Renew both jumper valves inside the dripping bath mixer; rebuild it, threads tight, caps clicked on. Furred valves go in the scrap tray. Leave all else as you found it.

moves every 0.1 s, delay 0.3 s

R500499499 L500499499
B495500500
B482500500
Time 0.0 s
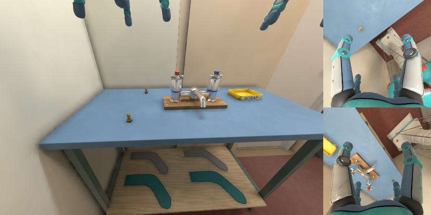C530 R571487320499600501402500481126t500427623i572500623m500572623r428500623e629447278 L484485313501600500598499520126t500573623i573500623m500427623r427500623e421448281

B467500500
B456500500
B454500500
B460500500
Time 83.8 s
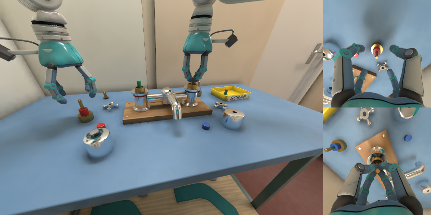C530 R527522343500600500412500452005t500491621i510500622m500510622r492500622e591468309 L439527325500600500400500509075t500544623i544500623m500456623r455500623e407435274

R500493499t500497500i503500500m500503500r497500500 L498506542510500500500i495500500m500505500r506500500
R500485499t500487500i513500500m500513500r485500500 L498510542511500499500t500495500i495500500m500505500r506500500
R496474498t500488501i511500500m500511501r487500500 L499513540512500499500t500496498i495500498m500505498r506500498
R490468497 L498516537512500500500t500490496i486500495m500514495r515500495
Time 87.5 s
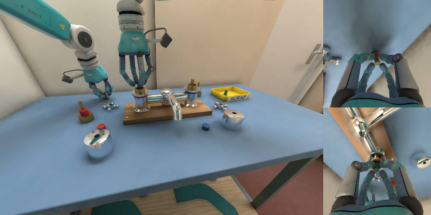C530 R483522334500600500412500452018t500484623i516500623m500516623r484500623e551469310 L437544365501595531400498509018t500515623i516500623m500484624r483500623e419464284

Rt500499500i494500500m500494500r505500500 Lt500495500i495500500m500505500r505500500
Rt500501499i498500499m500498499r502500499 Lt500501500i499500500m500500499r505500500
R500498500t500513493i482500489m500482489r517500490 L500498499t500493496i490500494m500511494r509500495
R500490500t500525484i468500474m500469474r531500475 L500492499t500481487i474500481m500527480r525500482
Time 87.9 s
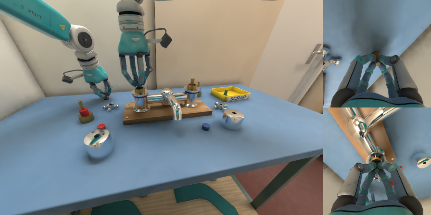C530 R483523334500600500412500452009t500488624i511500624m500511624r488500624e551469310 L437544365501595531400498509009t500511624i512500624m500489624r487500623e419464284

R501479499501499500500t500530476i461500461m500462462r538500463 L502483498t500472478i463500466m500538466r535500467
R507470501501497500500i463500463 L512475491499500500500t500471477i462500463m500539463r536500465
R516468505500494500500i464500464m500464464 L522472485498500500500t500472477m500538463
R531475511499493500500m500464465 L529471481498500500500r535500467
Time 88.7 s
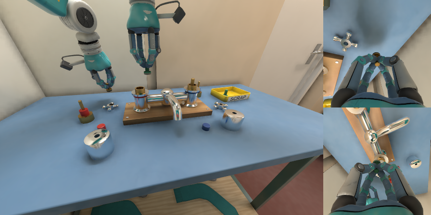C530 R492509337500600500417500445005t500490622i508500622m500508622r490500622e557463311 L446531359501596529400498509005t500509622i509500622m500491622r491500622e420452283

R550502518499493500500 L535476475497500500500
R551504518500493499500 L538476475498500500500
R551506518500493499500 L538482474497500500500
R549506518500493500500 L535485476497500500500
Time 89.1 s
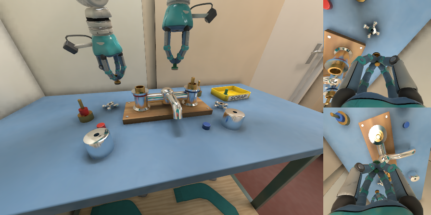C530 R514508345499600500423499436005t500490622i508500622m500508622r490500622e576461311 L462520348500597525400498509005t500509622i509500622m500491622r491500622e425440280

R550508518500493500500 L533492478497500500500
R551509518500493500500 L524501484497500500500
R550510518500493500500e524503492 L513508491497500500500
R548511519500493500500e522502491 L504507496
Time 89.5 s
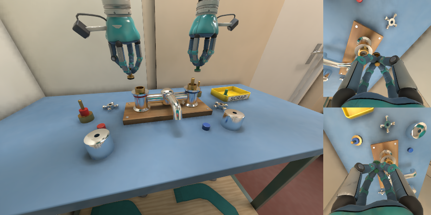C530 R536512353500600500430500428005t500490622i508500622m500508622r490500622e591464309 L478513338500598521400498509005t500509622i509500622m500491622r491500622e434431277

R548511518501493500500
R550513517500493500500i464499465m499464466r537499464 L500499499
R549513517500493500500
R547517517500493500500
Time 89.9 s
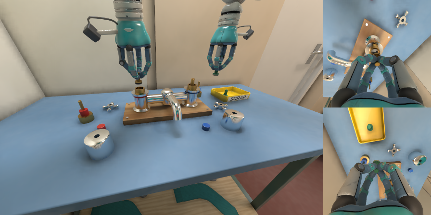C530 R558517361500600500438500421005t500490622i508500622m500508622r490500622e601466305 L483516334500598517400499509005t500509622i509500622m500491622r491500622e439432277

R544519517501492500500 L500499499
R534520512501492499500
R522518507501493499500i464499465m499464466r537499464
R511511503i464499466m499464466r537499464
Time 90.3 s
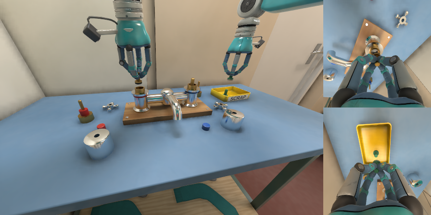C530 R579524369499600499447499415005t500490622i508500622m500508622r490500622e606469303 L483516334500598517400499509005t500509622i509500622m500491622r491500622e439432277

R503503501500499500500i464499466m499464466r537499464
Ri464499466m499464466r537499464
Ri464499466m499464466r537499464
Ri464498466m499464466r537499464
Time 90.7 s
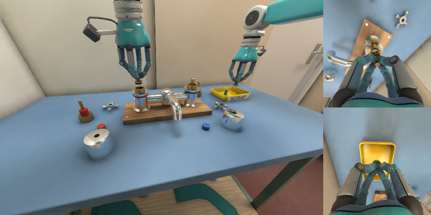C530 R587531372500600500454500411005t500490622i508500622m500508622r490500622e607473302 L483516334500598517400499509005t500509622i509500622m500491622r491500622e438432277

Ri464498465m499464466r537498463
Ri464498465m499464466r537498463
Ri464498465m499464466r537498463
Ri464498465m499464466r537498463
Ri464498465m499464466r537498463
R501499499i464498465m499464466r537498463 L500499499
R502506499i464498465m499464466r537498463 L501502499
R502514499i464498465m499464466r537498463 L502506499
R501518499i464498465m498464466r537498463 L502507499
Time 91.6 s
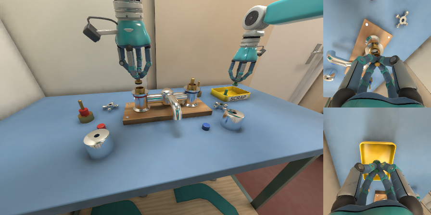C530 R587531372500600500454500411005t500490622i508500622m500508622r490500622e606473303 L483516334500598517400499509005t500509622i509500622m500491622r491500622e439432277

R501518499t499529476i464498465m498464466r537498463 L501506499i463500464m501538464
R501514499t499529476i464498465m498464466r537498463 L500505498
R500511498t499529476i464498465m498465466r537498463e499503500 L500504498
R500507499t499529476i464498466m498465467r538498463 L500502499
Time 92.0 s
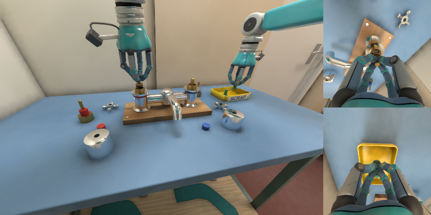C530 R588537372500600500454500411005t500490622i508500622m500508622r490500622e606476303 L483519334500598517400499509005t500509622i509500622m500491622r491500622e439434278

R500503499t499529476i465498466m498465467r538498463 Lm501538464
R500501499t499529476i465498466m498465467r538498463 Lm501538464
Rt499529476i465498466m498465467r538498463 Lm501538464
Rt499529476i465498466m498465467r538498463 Lt501473478m501538464
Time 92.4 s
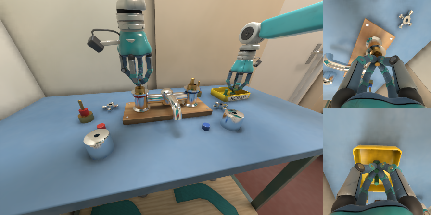C530 R588542372500600500454500411005t500490622i508500622m500508622r490500622e605478303 L483521334500598517400499509005t500509622i509500622m500491622r491500622e440435278

Rt499529476i465498466m498465467r538498463 Lt501473478m501538464
Rt499529476i465498466m498465467r538498463 Lt501473478m501538464
Rt499529476i465498466m498465467r538498462 L500500499t501473478m501538464
Rt499529476i465498466m498465467r538498462 L500502499t501473478m501538464
Rt499529476i465498466m498465467r538498462 L500503499t501473478m501538464
Rt499529476i465498466m498465467r538498462 L500502499t501473478m502538464
Rt499529476i465498466m498465467r538498462 L500501499t501473478m502538464
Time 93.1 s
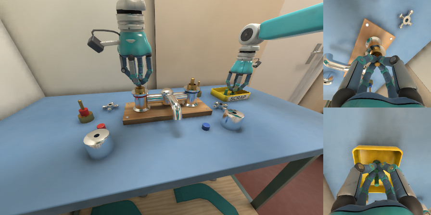C530 R588543372500600500454500411005t500490622i508500622m500508622r490500622e605478303 L483521334500598517400499509005t500509622i509500622m500491622r491500622e440435278

Rt499529476i465498466m498465468r538498462 Lt501473478m502538464
Rt499529476i465498466m498465468r538498462 Lt501473478m502538464
Rt499529476i465498466m498465468r538498462 Lt501473478m502538464
Rt499523483i471498477m498471478r532498474 Lt501478484i469500475m502531475r529500477
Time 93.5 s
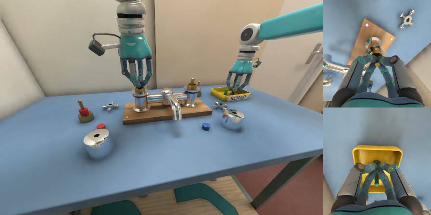C530 R588543372500600500454500411005t500490622i508500622m500508622r490500622e605478303 L483523334500598518400499509005t500509622i509500622m500491622r491500622e440436278

Rt500509495i489499494m499489494r513499493 L500499498t500492496i488500494m501512494r511500494
Rt500499500i501500500m500501500r499500500 Lt500501500i501500500m500499500r499500500
Rt500498500i502500500m500502500r498500500 L500498499t500502500i502500500m500498500r498500500
R500497499t500497499i503500499m500503499r497500499 L500498499t500503499i503500499m500497499r498500499
R500492499t500497499i503500499m500503499r497500499 L500497499t500503499i503500499m500497499r497500499
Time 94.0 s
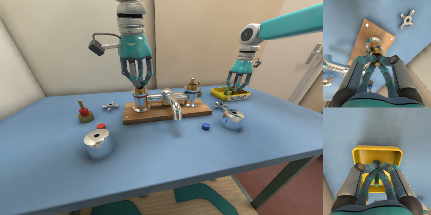C530 R588543372500600500454500411006t500489623i509500623m500509623r489500623e605478303 L483523334500598517400499509006t500510623i510500623m500490623r490500622e440436278

R500484500t500487500i514500500m500514500r487500500 L500493498t500513500i513500500m500486500r487500500
R497473499500504500500t500480501i521500501m500521501r480500501 L501486497t500520501i520500501m500479501r479500501
R491465499500509500500t500475501i527500501m500528501r474500501 L500481496t500526501i527500501m500473501r473500501
R478466499500511500500t500479500i524500500m500524500r477500500 L500480497t500522500i523500500m500477500r477500501
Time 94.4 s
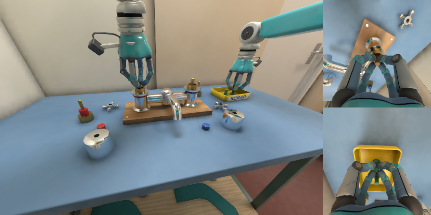C530 R588541372500600500454500411013t500485622i512500622m500512622r486500622e605478303 L483522334500598517400499509013t500514622i513500622m500487622r487500622e440435278

R466472499500511500500r485500500 L497482498t500514500i516500500
R457478500500510500500 L483485497498497499500r492500500
R455483500500510500500i504500500m500504500 L469489494496494499500
R453488500500511500500e473493510 L456497491495493499500
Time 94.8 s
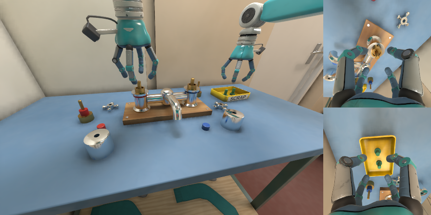C530 R581528372500600500443500418067t500459623i539500623m500539623r460500623e605472303 L483515333500598517400499509067t500541623i539500623m500461623r461500623e439432277

R453492500500511500500 L450506490495494499500m500499500
R453497500501510500500 L449513489495494500500
R455504499501510500500 L450516490495493500500
R468512499500511500500 L451519490496493500500
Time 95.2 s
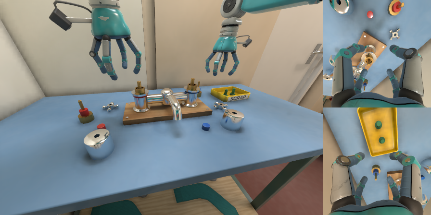C530 R561522373500600500431500428076t500455623i544500623m500544623r456500623e595470308 L468513330501599512400501501075t500545623i544500623m500456623r456500623e429428275

R482517499500510500500 L454522491496493500500
R493513499500506500500 L467522493495493500500
L481520495495493500500
L491512497
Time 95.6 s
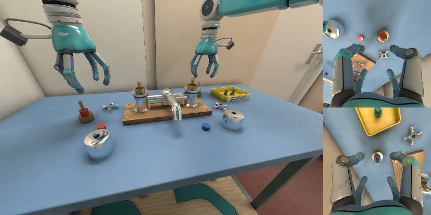C530 R545526373500600500420500440076t500455623i545500623m500545623r456500623e583471311 L447521327500600505400501491076t500545623i545500623m500456623r456500623e414429273

hold
hold
hold
hold
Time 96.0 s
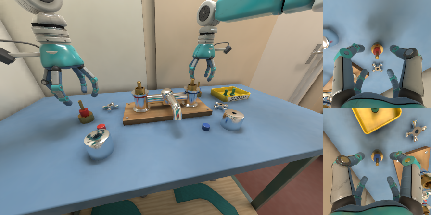C530 R544529373500600500418500443076t500455623i545500623m500545623r456500623e581473311 L439529325500600500401500483076t500545623i545500623m500456623r456500623e409434273

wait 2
R500511499t500505500i495500500m500495500r505500500 L501510499t500495500i495500500m500505500r505500500
R500523499 L501521499
R500529499t500505500i495500500m500495500r505500500 L501527500t500495500i495500500m500505500r505500500
R500527499t500505500i495500500m500495500r505500500 L501526500t500495500i495500500m500505500r505500500
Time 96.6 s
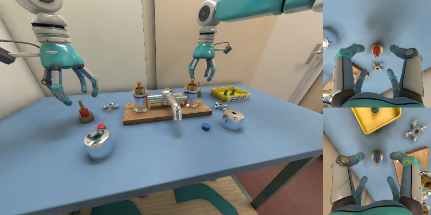C530 R544529373500600500418500443076t500455623i545500623m500545623r456500623e581473311 L439529325500600500401500483076t500545623i545500623m500456623r456500623e409434274

R500525499t500505500i495500500m500495500r505500500 L500524498t500495500i495500500m500505500r505500500
R500522499t500505500i495500500m500495500r505500500 L500522498t500495500i495500500m500505500r505500500
R500515499t500505500i495500500m500495500r505500500 L500516499t500495500i495500500m500505500r505500500
R500509499t500505500i495500500m500495500r505500500 L500509499t500495500i495500500m500505500r505500500
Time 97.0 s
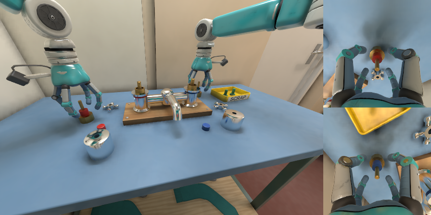C530 R544542373500600499418500443064t500462623i539500623m500539623r461500623e580479311 L439541325500600500401500483064t500538623i539500623m500461623r461500623e410441277

R500503499t500505500i495500500m500495500r505500500 L500503499t500495500i495500500m500505500r505500500
Rt500505500i495500500m500495500r505500500 Lt500495500i494500500m500505500r505500500
Rt500505500i495500500m500495500r505500500 Lt500495500i494500500m500505500r505500500
Rt500505500i495500500m500495500r505500500 Lt500495500i494500500m500505500r505500500
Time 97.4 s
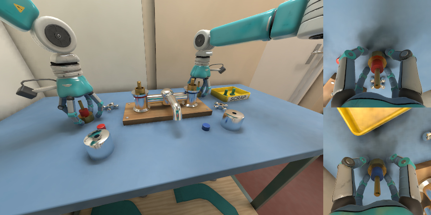C530 R544548373500600499418500443052t500468623i533500623m500533623r467500623e578483310 L439547325500600500401500483052t500532623i533500623m500467623r467500623e411446279

Rt500505500i495500500m500495500r505500500 L501498499t500495500i494500500m500505500r505500500
Rt500505500i495500500m500495500r505500500 Lt500495500i494500500m500505500r505500500
Rt500499500i495500500m500495500r505500500 Lt500500499i494500500m500505500r505500500
Rt500501499i498500499m500499499r502500499 Lt500501499i499500499m500505500r501500500
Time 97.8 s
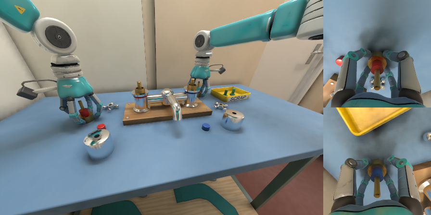C530 R544548373500600500418500443041t500473623i528500623m500528623r472500623e578484310 L439547325500600500401500483041t500526623i527500623m500472623r472500623e411446279

Rt500513494i482500492m500482492r518500492 Lt500492497i489500495m500509496r510500496
Rt500526487i467500480m500468481r533500480 Lt500479491i472500485m500525487r527500486
Rt500532480i459500469m500459470r541500469 Lt500469483i460500472m500538473r539500473
Rt500530481i460500470r540500470 Lt500469480i458500468m500540469r541500469
Rt500529482i461500472 Lt500470481i460500469m500539470r540500470
